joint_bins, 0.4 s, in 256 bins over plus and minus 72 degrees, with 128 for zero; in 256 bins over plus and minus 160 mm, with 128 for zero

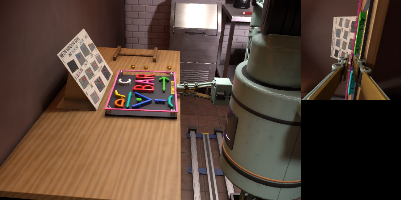R joints 99 90 106 -103 -88 74, 275 -537 41, 100 6 3, 3 0 -100, 13. Torso joints 319. Base. Camera 329 779 694, 6 -87 -48, -100 -8 2

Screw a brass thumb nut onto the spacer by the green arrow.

130 119 136 127 130 125 19 128 128 128 128
